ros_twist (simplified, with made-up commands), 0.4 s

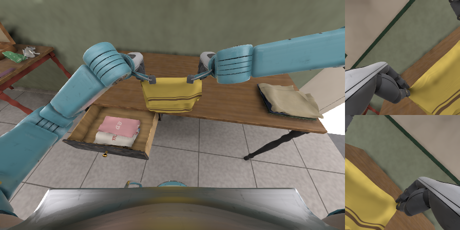R 518 -115 1111, 34 0 -94, 94 0 34, 0, tips 14 42 123, 22 50 126, 5 42 122. L 516 122 1110, 34 0 -94, -94 0 -34, 0, tips 15 -37 124, 22 -48 125, 5 -45 122. Base. Head 0 55. Camera 124 1 1399, 57 0 -82, 0 -100 0

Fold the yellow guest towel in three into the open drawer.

right_twist: {linear: {x: 0.000, y: 0.000, z: 0.000}, angular: {x: 0.00, y: 0.00, z: 0.00}}
right_gripper: {position: 0.000}
right_thumb: {thumb_x: 0.000, thumb_y: 0.000, thumb_z: 0.000}
right_index: {index_x: 0.000, index_y: 0.000, index_z: 0.000}
right_middle: {middle_x: 0.000, middle_y: 0.000, middle_z: 0.000}
left_twist: {linear: {x: 0.000, y: 0.000, z: 0.000}, angular: {x: 0.00, y: 0.00, z: 0.00}}
left_gripper: {position: 0.000}
left_thumb: {thumb_x: 0.000, thumb_y: 0.000, thumb_z: 0.000}
left_index: {index_x: 0.000, index_y: 0.000, index_z: 0.000}
left_middle: {middle_x: 0.000, middle_y: 0.000, middle_z: 0.000}
cmd_vel: {linear: {x: -0.010, y: 0.032}, angular: {z: -0.020}}
head: {pan: 0.00, tilt: 0.00}
